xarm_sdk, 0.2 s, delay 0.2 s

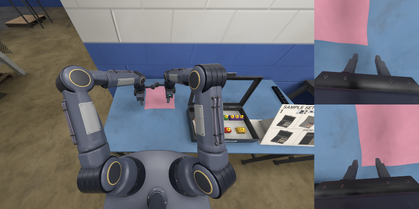R 557 -83 103, -1 0 -100, 100 2 -1, 45. L 529 112 109, -1 0 -100, -100 -2 1, 45. Base. Head 0 54. Camera 47 1 743, 58 0 -81, 0 -100 0
right.set_servo_cartesian([557.3, -82.7, 103.4, -179.7, 0.1, 91.4])
right.set_gripper_position(350)
left.set_servo_cartesian([528.7, 112.4, 109.1, 179.6, 0.0, -89.0])
left.set_gripper_position(347)
base.move(0.0, 0.0, 0.0)
head.move(0.0, 54.4)

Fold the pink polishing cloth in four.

right.set_servo_cartesian([626.1, -95.9, 78.2, -180.1, 0.1, 91.8])
left.set_servo_cartesian([609.6, 108.9, 83.7, 180.1, 0.0, -88.6])
base.move(-0.1, 0.0, 0.0)
head.move(-0.1, 54.3)
